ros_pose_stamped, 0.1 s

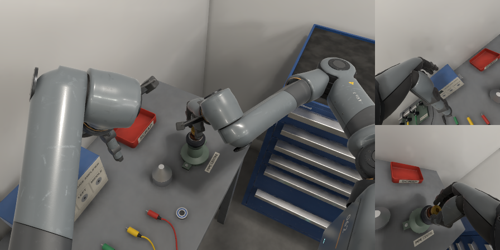R 519 -220 979, 1 0 -100, 73 -69 1, 26, tips 17 25 124, 25 68 125, 6 67 125, -13 40 67. L 605 41 1149, 0 0 -100, -100 0 0, 96, tips 17 13 122, 29 -106 123, 6 -107 125, -18 -107 121. Base. Camera 264 247 1633, 33 -55 -77, -85 -53 1
right_pose: {position: {x: 0.5186, y: -0.2202, z: 0.9792}, orientation: {x: 0.918, y: 0.396, z: 0.007, w: 0.001}}
right_gripper: {position: 0.0262}
right_thumb: {thumb_x: 0.0169, thumb_y: 0.0251, thumb_z: 0.1239}
right_index: {index_x: 0.0254, index_y: 0.0681, index_z: 0.1248}
right_middle: {middle_x: 0.0056, middle_y: 0.0675, middle_z: 0.1251}
right_ring: {ring_x: -0.0131, ring_y: 0.0401, ring_z: 0.0668}
left_pose: {position: {x: 0.6051, y: 0.0411, z: 1.1492}, orientation: {x: 0.707, y: -0.707, z: 0.000, w: 0.000}}
left_gripper: {position: 0.0960}
left_thumb: {thumb_x: 0.0168, thumb_y: 0.0126, thumb_z: 0.1220}
left_index: {index_x: 0.0291, index_y: -0.1060, index_z: 0.1235}
left_middle: {middle_x: 0.0056, middle_y: -0.1069, middle_z: 0.1246}
left_ring: {ring_x: -0.0180, ring_y: -0.1070, ring_z: 0.1210}
base: {forward: 0.0000, left: 0.0000, turn_left: 0.000}

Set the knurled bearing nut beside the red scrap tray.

right_pose: {position: {x: 0.5186, y: -0.2201, z: 0.9793}, orientation: {x: 0.918, y: 0.396, z: 0.007, w: 0.001}}
right_gripper: {position: 0.0000}
right_thumb: {thumb_x: 0.0199, thumb_y: 0.0524, thumb_z: 0.1134}
right_index: {index_x: 0.0245, index_y: 0.0558, index_z: 0.1203}
right_middle: {middle_x: 0.0056, middle_y: 0.0553, middle_z: 0.1191}
right_ring: {ring_x: -0.0131, ring_y: 0.0401, ring_z: 0.0643}
left_pose: {position: {x: 0.6050, y: 0.0411, z: 1.1492}, orientation: {x: 0.707, y: -0.707, z: 0.000, w: 0.000}}
base: {forward: -0.0001, left: 0.0000, turn_left: 0.000}
